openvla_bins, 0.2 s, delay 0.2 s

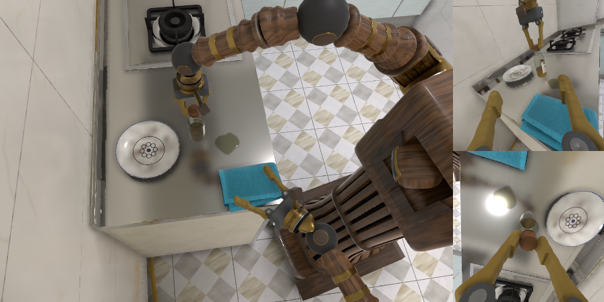R -93 -120 925, -2 42 91, -98 15 -9, 28. L 69 90 848, -72 -54 43, 68 -66 32, 100. Camera 964, 3 -41 -91

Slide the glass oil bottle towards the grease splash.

117 106 138 128 128 128 0 144 133 105 128 128 128 255
